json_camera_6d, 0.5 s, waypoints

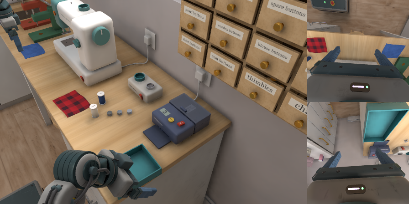R -41 193 652, 52 30 80, -60 -54 59, 110. L -587 -254 1055, 0 73 68, -60 -54 58, 110. Camera 729, 0 -73 -68
{"right": {"position": [-0.041, 0.193, 0.652], "rotation": [-0.606, 0.789, 0.101, -0.604, -0.539, 0.587], "gripper": 0.110}, "left": {"position": [-0.587, -0.254, 1.055], "rotation": [-0.797, 0.415, -0.440, -0.605, -0.544, 0.582], "gripper": 0.110}}

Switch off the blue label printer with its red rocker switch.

{"right": {"position": [0.045, 0.074, 0.774], "rotation": [-0.661, 0.750, 0.014, -0.604, -0.543, 0.584], "gripper": 0.110}, "left": {"position": [-0.587, -0.254, 1.055], "rotation": [-0.796, 0.415, -0.439, -0.605, -0.544, 0.582], "gripper": 0.110}}
